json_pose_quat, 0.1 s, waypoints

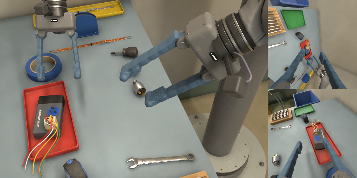R 653 -72 120, 30 65 -70, 91 -41 2, 81. L 559 211 298, 69 -38 -61, 46 -42 78, 56. Camera 731 523 685, -30 -60 -74, -88 47 -2
{"right": {"position": [0.653, -0.072, 0.120], "rotation": [0.204, -0.771, -0.506, -0.329], "gripper": 0.081}, "left": {"position": [0.559, 0.211, 0.298], "rotation": [0.361, 0.805, 0.398, 0.253], "gripper": 0.056}}

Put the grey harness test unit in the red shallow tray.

{"right": {"position": [0.639, -0.079, 0.133], "rotation": [0.202, -0.771, -0.506, -0.330]}, "left": {"rotation": [0.358, 0.806, 0.401, 0.250]}}
